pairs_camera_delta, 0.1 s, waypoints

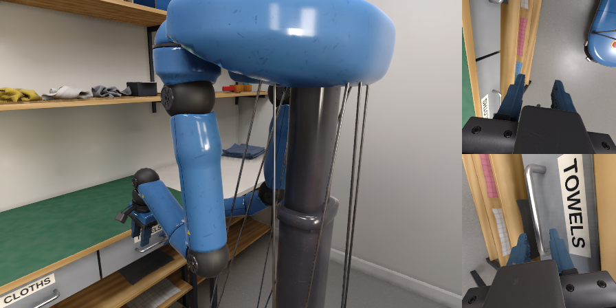R -291 371 1224, -72 60 35, -55 -80 24, 32. L -302 278 926, -21 89 40, 75 41 -52, 42. Base. Camera 1383, 1 -97 -25

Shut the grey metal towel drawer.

R: position x=+21 y=-20 z=-10 rotation rx=-0.5 ry=+0.4 rz=+0.0 grip=+18 | L: position x=+0 y=+0 z=+0 rotation rx=-0.2 ry=+0.0 rz=-0.2 | base forward=+0 left=-1 turn_left=+0.0
